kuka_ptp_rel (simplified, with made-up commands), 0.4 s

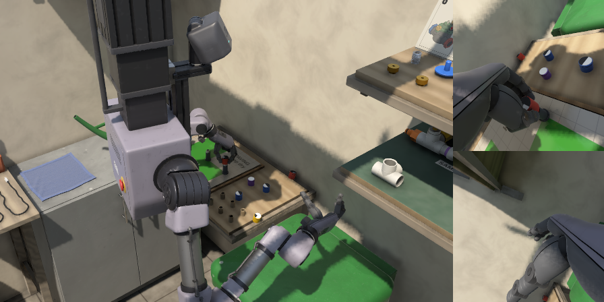R joints -12 26 134 56 -27 82, 479 -197 372, 36 91 21, 93 -32 -19, 96, tips 15 -12 123, 26 105 124, 5 106 125, -16 106 122, -40 102 103. L joints -13 51 109 55 -52 -10, 429 438 106, 0 -1 -100, -92 38 0, 20, tips 16 -30 124, 22 -64 125, 5 -66 125, -12 -43 56, -28 -41 51. Torso joints 589. Base. Camera -276 -1206 1385, 33 76 -57, 92 -40 0

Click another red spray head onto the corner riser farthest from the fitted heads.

R: PTP_REL {A1 -0.11, A2 0.29, A3 0.03, A4 0.00, A5 0.20, A6 0.17}
L: PTP_REL {A1 0.71, A2 -3.59, A3 -2.60, A4 -1.17, A5 -0.06, A6 -3.36}
L: GRIP(4.3)
